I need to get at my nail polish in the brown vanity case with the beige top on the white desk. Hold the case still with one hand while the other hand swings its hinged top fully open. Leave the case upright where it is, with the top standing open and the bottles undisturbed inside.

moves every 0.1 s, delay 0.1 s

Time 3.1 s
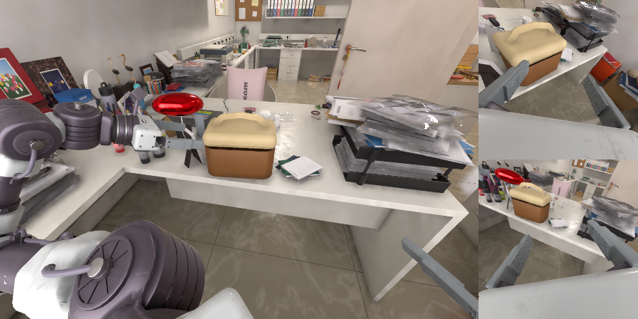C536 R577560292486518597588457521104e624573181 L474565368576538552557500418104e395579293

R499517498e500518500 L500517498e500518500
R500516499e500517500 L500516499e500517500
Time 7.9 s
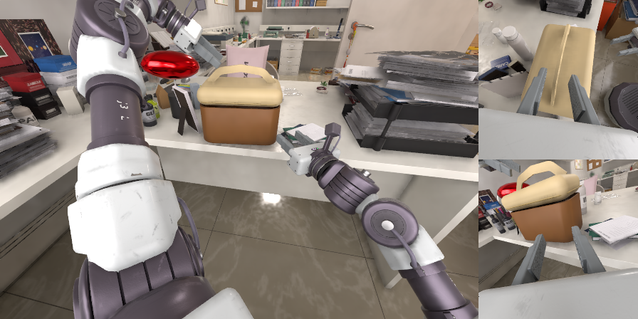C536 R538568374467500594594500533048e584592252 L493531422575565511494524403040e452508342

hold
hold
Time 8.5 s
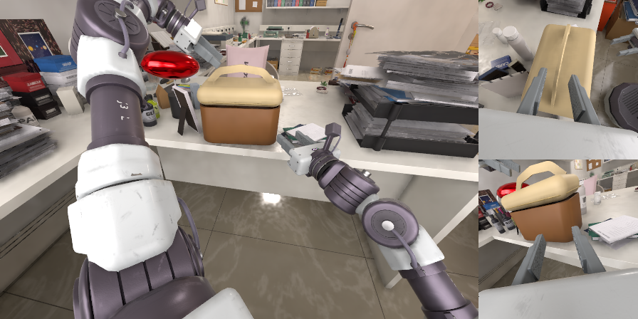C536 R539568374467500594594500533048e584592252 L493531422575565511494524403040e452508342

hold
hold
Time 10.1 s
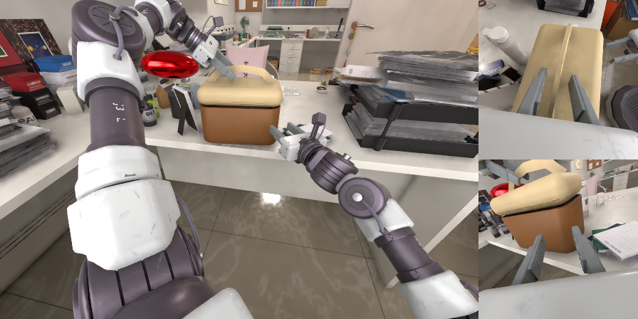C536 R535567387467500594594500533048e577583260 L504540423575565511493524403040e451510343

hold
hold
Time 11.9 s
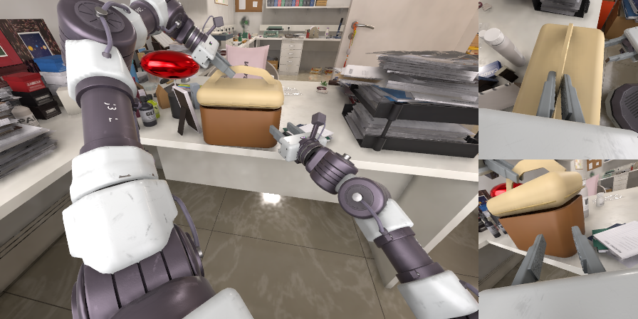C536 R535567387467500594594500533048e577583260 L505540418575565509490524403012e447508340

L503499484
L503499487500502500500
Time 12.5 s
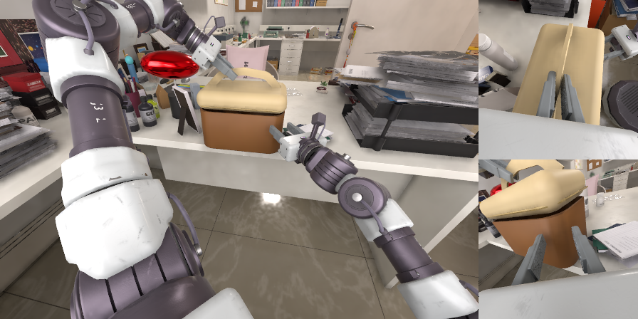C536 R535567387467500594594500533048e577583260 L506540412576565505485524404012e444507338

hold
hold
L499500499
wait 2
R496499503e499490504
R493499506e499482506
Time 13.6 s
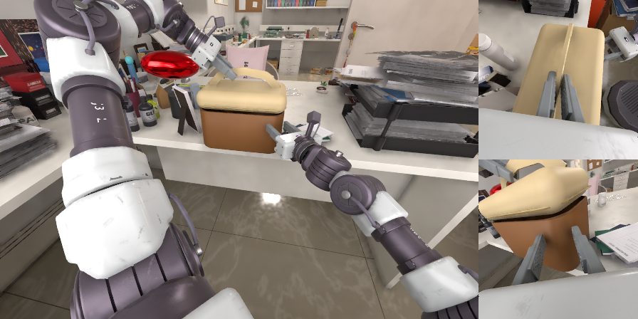C536 R533567389467500594594500533048e578576262 L506540413576565504485524404012e444507338

L499491489505501499500
L498489485507501499500
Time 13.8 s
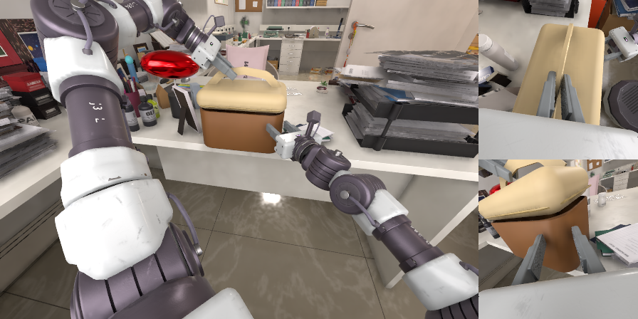C536 R533567389467500594594500533048e578575262 L506540412576565505485526404012e443507337

R499499499 L498487481508502499500
L497487478510502498500
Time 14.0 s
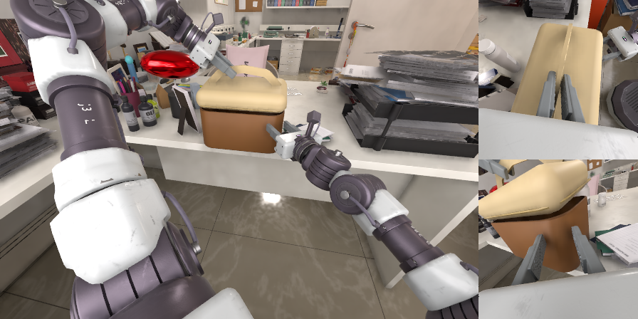C536 R533567389467500594594500533048e578575262 L506538410577564508485530406012e439506334

L497488474511503498500
L496489471512503499500e469509480
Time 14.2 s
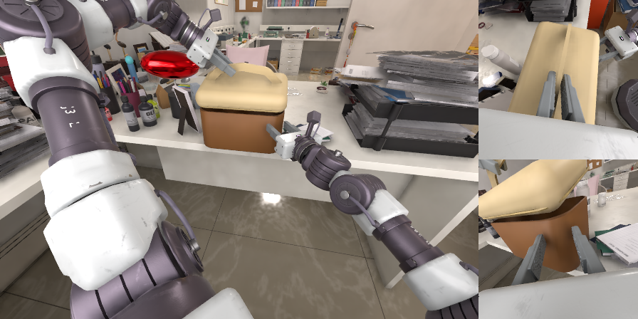C536 R533567389467500594594500533048e578575262 L505535406578562512484537408012e434506330

L496492469513503499500e468513480
L496495468513503499500
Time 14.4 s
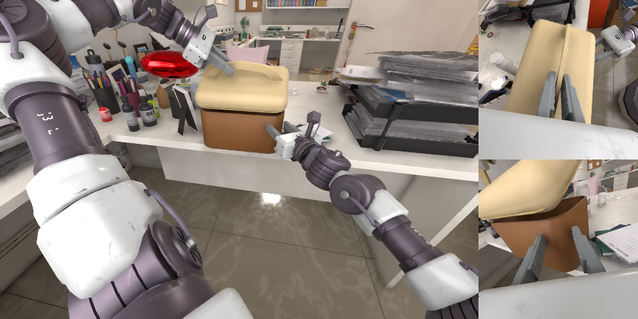C536 R533567389467500594594500533048e578575262 L504533401579560516484545412012e427508326

Re498496502 L495499468513503499500
L495502467514502499500
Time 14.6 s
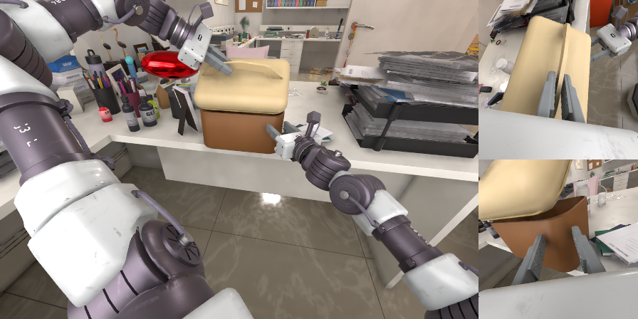C536 R533567389467500594594500533048e578575262 L503531395580557520483554417012e420511321

L495505468514502499500
L495509469513502499500
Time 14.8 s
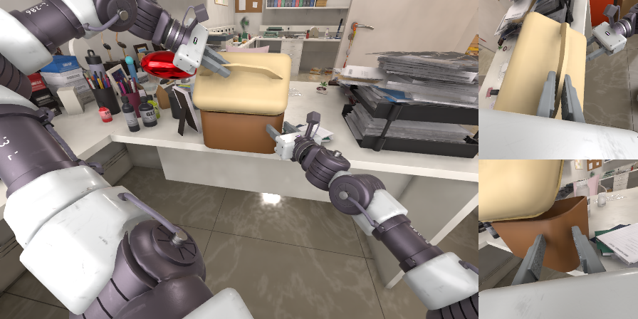C536 R533568390467500594594500533048e578575262 L502532389580554525482562423012e414515316

L495512471513502499500
L496515472513501499500
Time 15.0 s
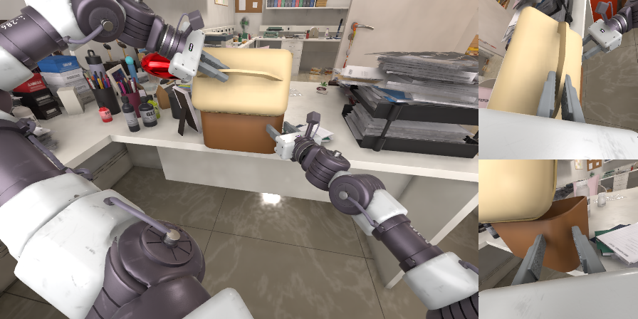C536 R533568390467500594594500533048e578575262 L501533383581551529482569430012e408520311

L496516475512501499500
L497517479511501499500
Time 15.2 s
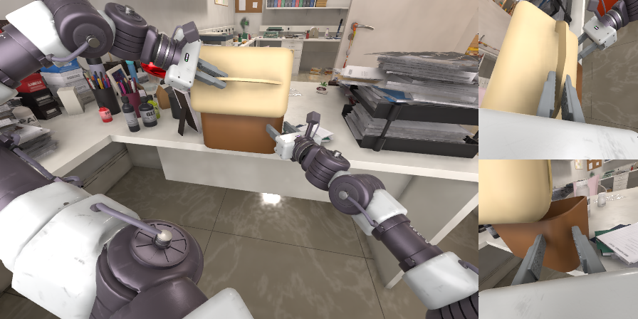C536 R533568390467500594594500533048e578575263 L500535378582547534482576438012e403525306

R498499500e499495501 L497516483510501499500
L498514487508501499500
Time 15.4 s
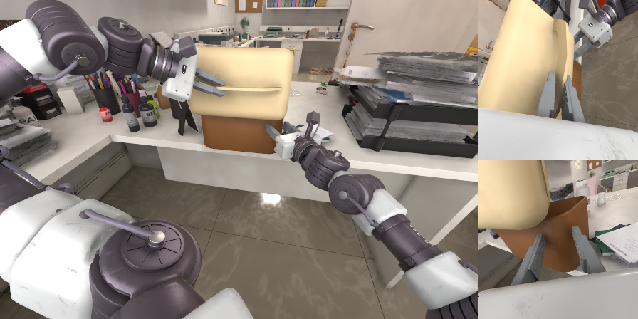C536 R533568390467500595595500533048e578574263 L499540373582543538482582446012e398532300

L499510491506500499500
L499507493504500499500
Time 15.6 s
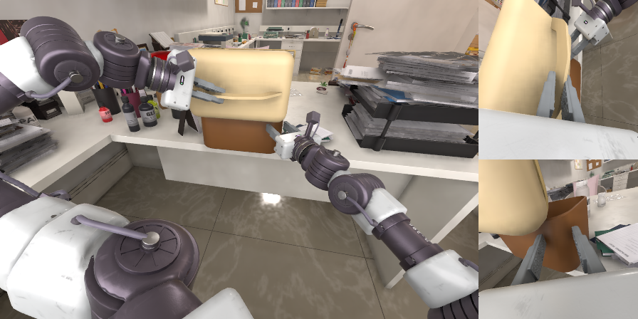C536 R533567390467500595595500533048e578573263 L498542370582541540481585451012e397535298

L500505495503500499500
L500503496
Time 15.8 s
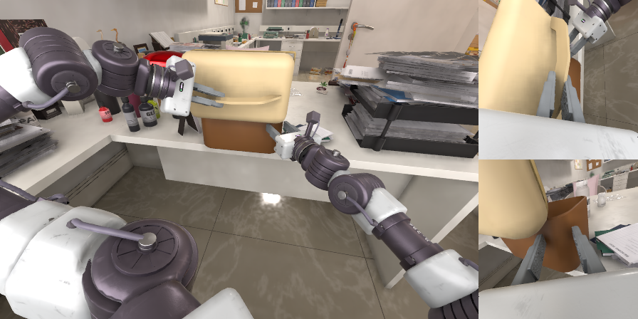C536 R533567390467500595595500533048e578573263 L498543370582540541482586453012e396536297

L500502498
L500500499
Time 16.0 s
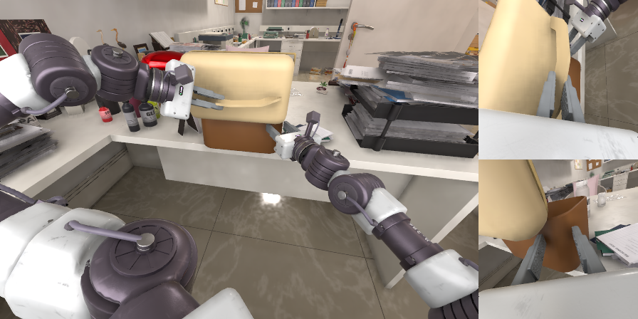C536 R533567390467500595595500533048e578573263 L498544369582539542482587454012e396537297

hold
hold
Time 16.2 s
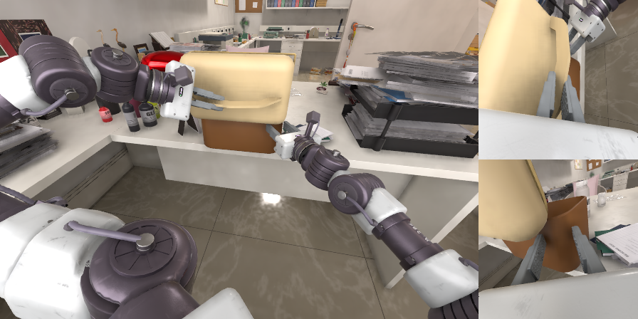C536 R533567390467500595595500533048e578573263 L498545369582539541482587454012e396537297

R503499486500500500540 L500496502
R507499474500500500540 L501494506500499499500
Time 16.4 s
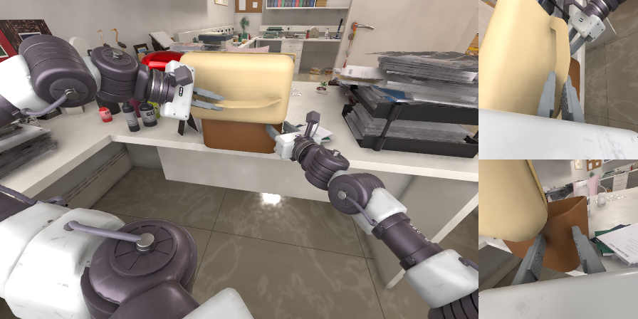C536 R533567388467500595595500533051e580574262 L498544369582539541482587454012e396537297

R512499469500500500540 L502494511500497499500
R511499471501500500540 L503496514501495500500
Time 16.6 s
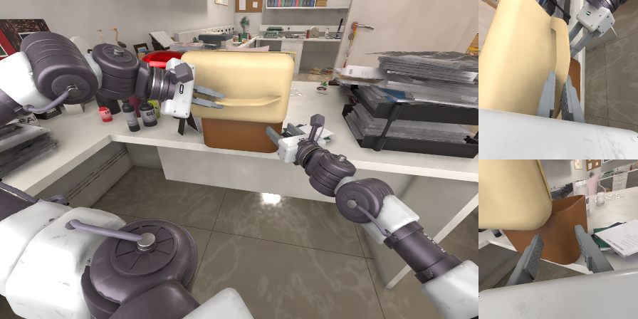C536 R535567384468500595595500532063e583575259 L498543370582539541482587454012e396536297

R509499475500500500537 L502498517501495500500
R508500478 L502499517501495500500
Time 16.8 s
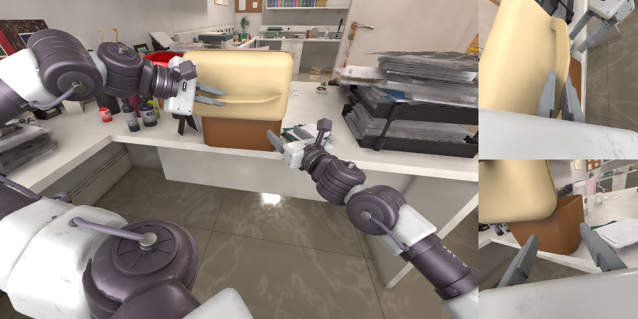C536 R537567378468500595595500532081e588576256 L499543374581539544484587453012e397535299

R506498483 L501500513
R504499487 L501501508500497500500
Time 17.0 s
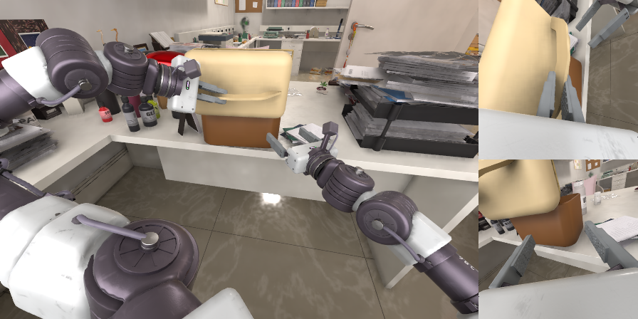C536 R538568374468500595595500532099e592577253 L499543377580539547485587453012e398534302

L500501504
hold
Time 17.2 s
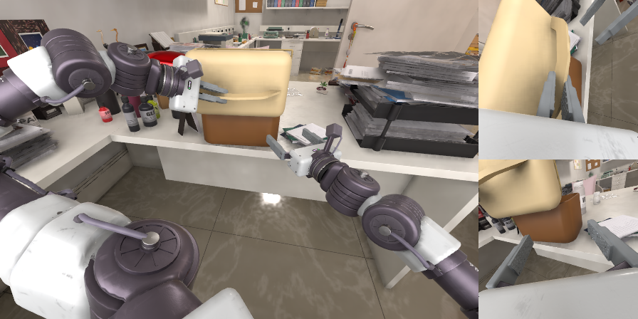C536 R539567372468500595595500532104e594578251 L500543379579539548486587453012e398534303

R500499499
hold
hold
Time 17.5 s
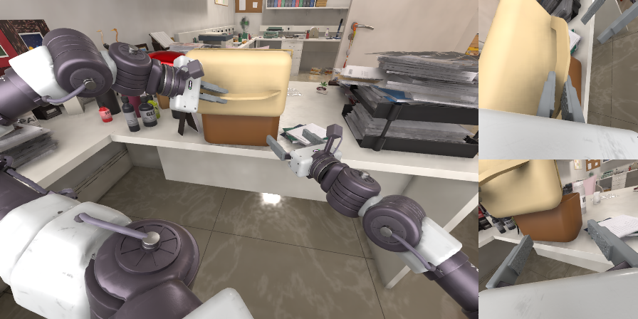C536 R539567372468500595595500532104e594578250 L500544379579539548486587453012e399534303

L500500500500500499513
hold
hold
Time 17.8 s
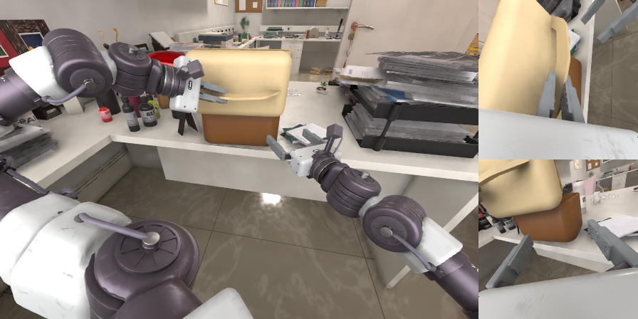C536 R539567372468500595595500532104e594578250 L500544379579539548486587453012e399534303

L500499499
R500499499
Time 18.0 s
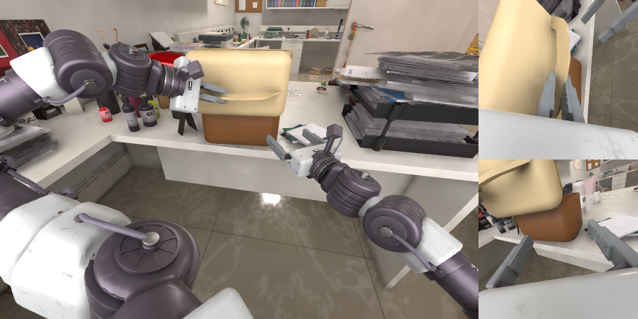C536 R539567372468500595595500532104e594578250 L500544379579539548486587453012e399534303

hold
hold
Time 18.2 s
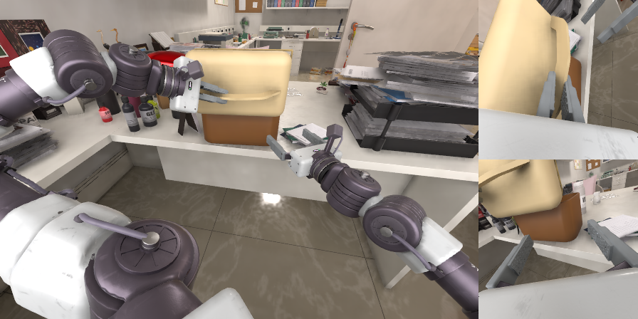C536 R539567372468500595595500532104e594578250 L500544379579539548486587453013e399534303

hold
L500498495499500500500
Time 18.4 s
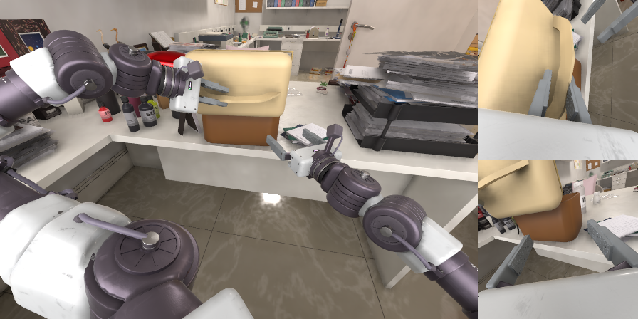C536 R539567372468500595595500532104e594578250 L500544379579538548486587453025e399534303

L500496489
L499493482497500501500
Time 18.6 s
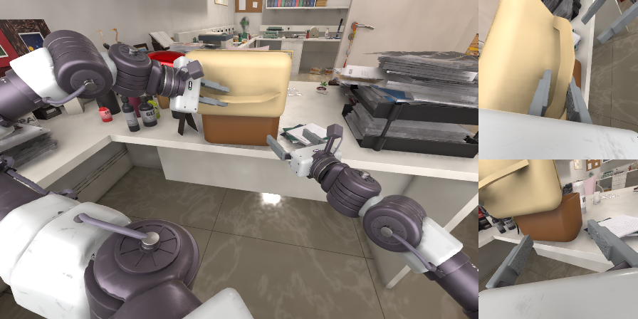C536 R539567372468500595595500532104e594578250 L500544379579539548486587453025e399534303

L499490475494500502500
L500488470491500502500e501488491
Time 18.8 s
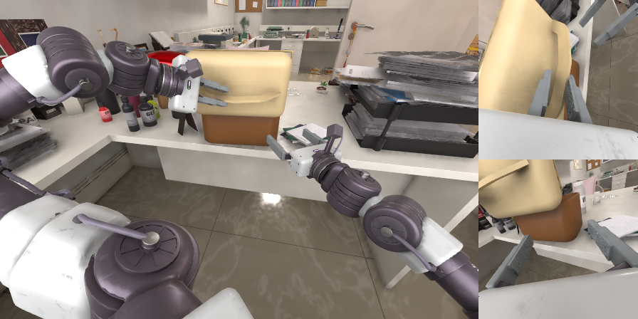C536 R539567372468500595595500532104e594578250 L499543376579540547486586451025e398533301

L500488466489500502500e501495497
L499489465489500502540e501501502
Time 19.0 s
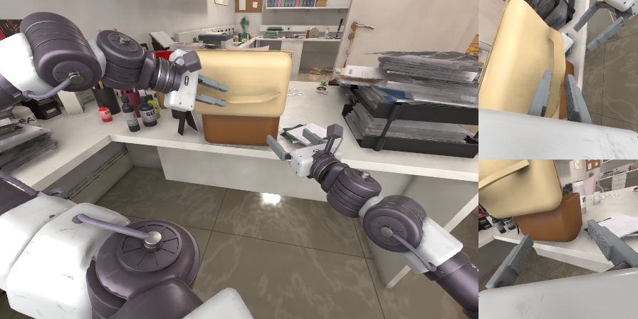C536 R539567372468500595595500532104e594578250 L499541370578544545485583446025e398530299

L499491467490501503540e501501505
L499493473491501502540e502499504
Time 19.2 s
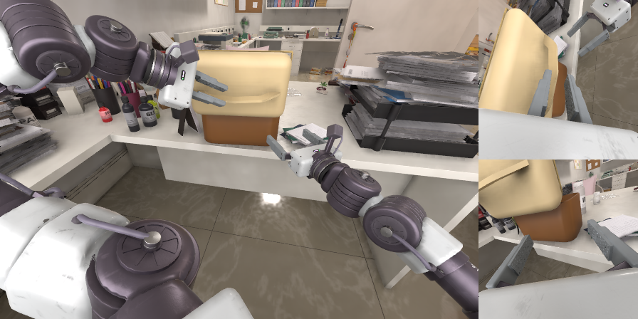C536 R539567372468500595595500532104e594578250 L499539363577548542484578440025e398530298

L499495481493501501540e501498501
L500497489496500501540e500497499
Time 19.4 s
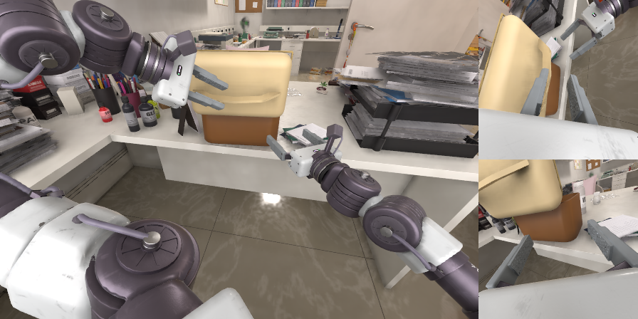C536 R539567372468500595595500532104e594578250 L499537358576552538482574435039e398530299

L500498494499500501540
L500499497500500500540
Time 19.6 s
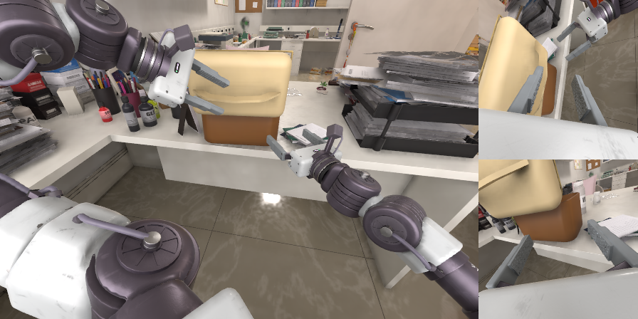C536 R539567372468500595595500532104e594578250 L499537356576554536482572433057e398529298

L500499499500500500538
hold
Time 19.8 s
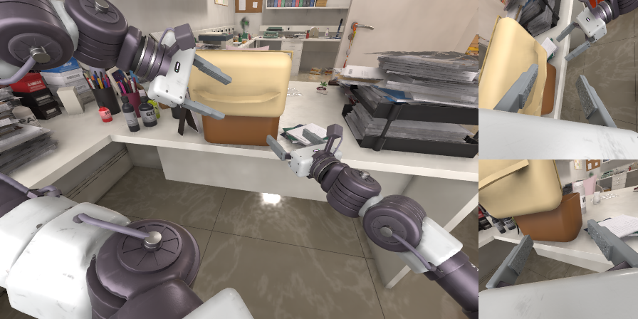C536 R539567372468500595595500532104e594578250 L499537355576554536481572433075e398529298

hold
hold
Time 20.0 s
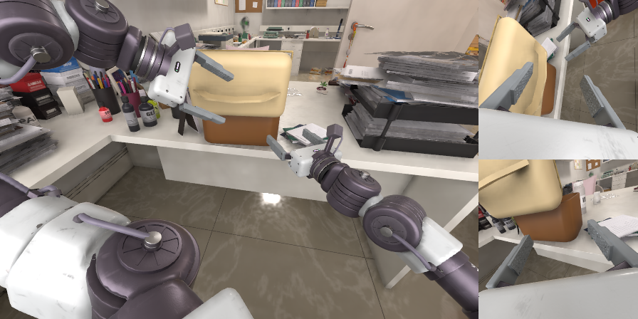C536 R539567372468500595595500532104e594578250 L499536355576554536481572433093e398529298

hold
hold
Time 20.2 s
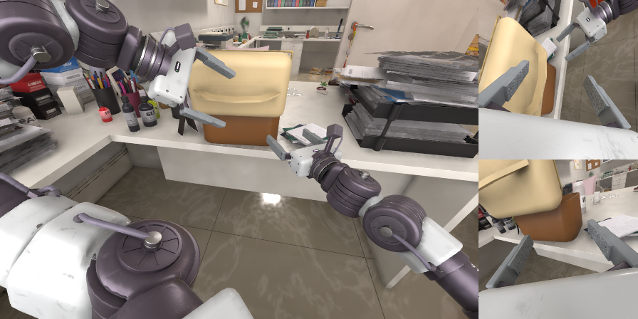C536 R539567372468500595595500532104e594578250 L499536355576554536481572433104e398529298

hold
hold
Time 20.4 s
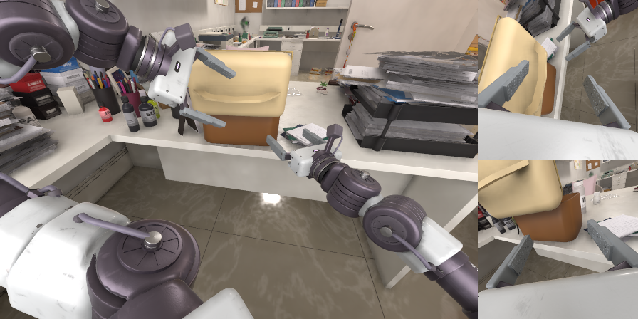C536 R539567372468500595595500532104e594578250 L499536355576554536481572433104e398529298

hold
hold
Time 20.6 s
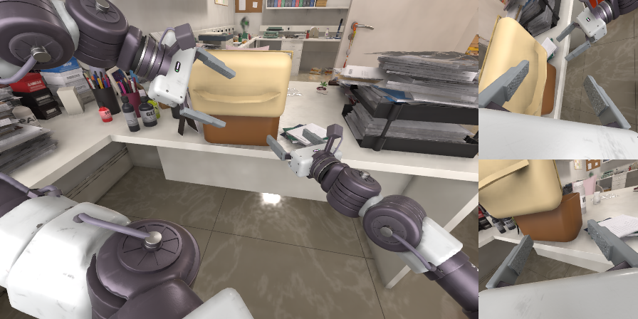C536 R539567372468500595595500532104e594578250 L499536355576554536481572433104e398529298

hold
hold
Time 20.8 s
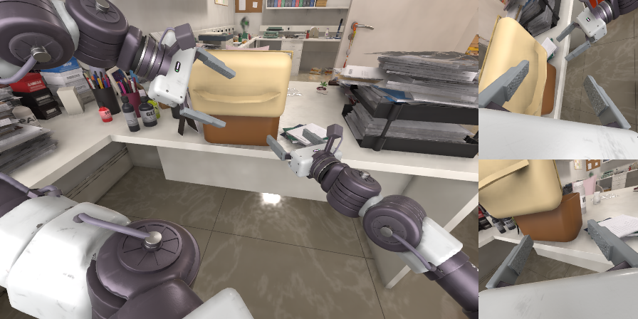C536 R539567372468500595595500532104e594578250 L499536355576554536481572433104e398529298

hold
hold
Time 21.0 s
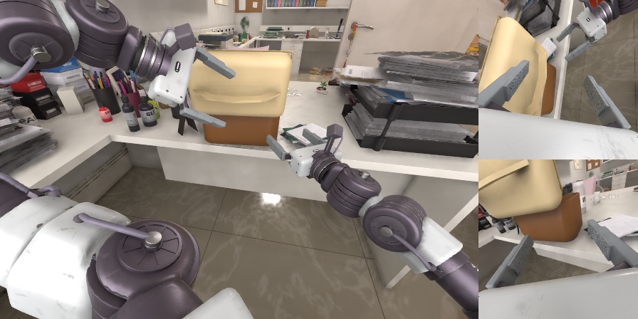C536 R539567372468500595595500532104e594578250 L499536355576554536481572433104e398529298

done
